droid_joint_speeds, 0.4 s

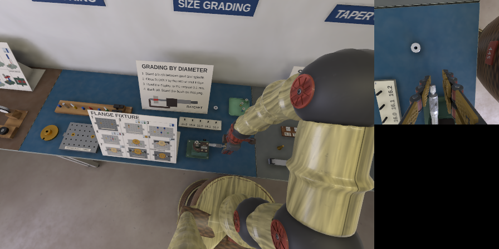R joints -14 0 45 124 2 10 -87, 334 75 75, 1 1 -100, -99 -16 -1, 27. Torso joints 269. Camera 34 209 937, 40 11 -91, 27 -96 0

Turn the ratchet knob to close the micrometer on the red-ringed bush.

[-0.01, -0.08, -0.07, 0.05, -0.02, 0.10, 0.02, 0.80, 0.000]
